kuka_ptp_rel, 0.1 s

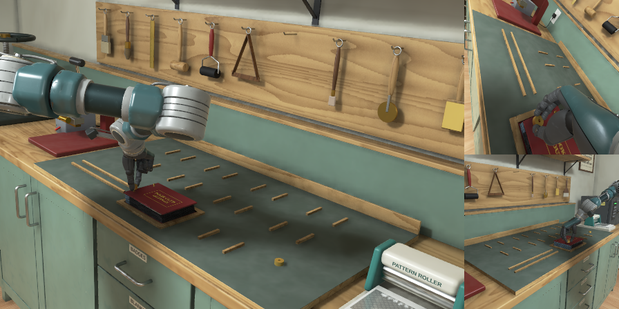R joints 70 81 -97 129 36 -45 57, 436 -240 80, 2 1 -100, 98 22 2, 13, tips 14 30 125, 24 57 125, 6 58 125, -10 43 56, -22 42 51. Torso joints 710. Base. Camera -762 -842 612, 92 24 -31, 28 -96 6

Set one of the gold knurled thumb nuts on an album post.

PTP_REL {A1 -0.23, A2 -0.06, A3 -0.07, A4 -0.07, A5 -0.39, A6 0.14, A7 0.25}
GRIP(0.2)
